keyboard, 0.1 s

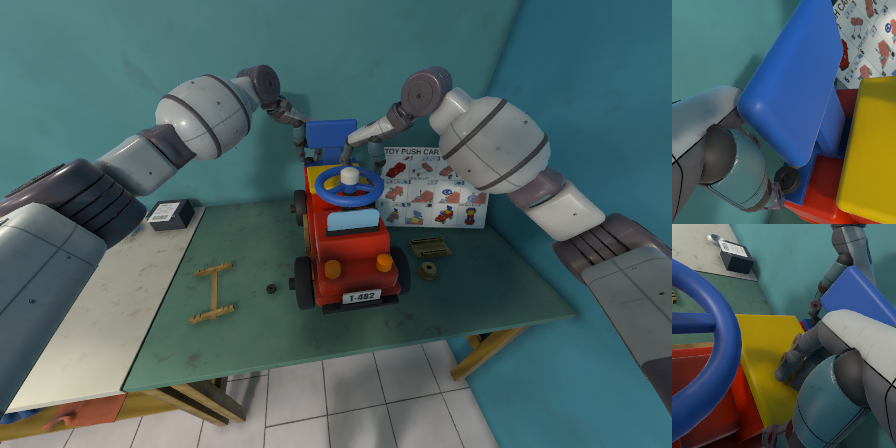R 71 315 569, -2 100 1, -81 -3 58, 51, tips 21 22 153, 34 94 155, 9 94 155. L -92 329 724, 6 100 -4, -65 1 -76, 0, tips 4 -44 153, 40 -73 155, 9 -56 88. Base. Head -9 41. Camera 1415, 0 66 75, 100 0 0

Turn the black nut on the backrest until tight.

L> z3 thumb 0 2 0 index 0 -2 0
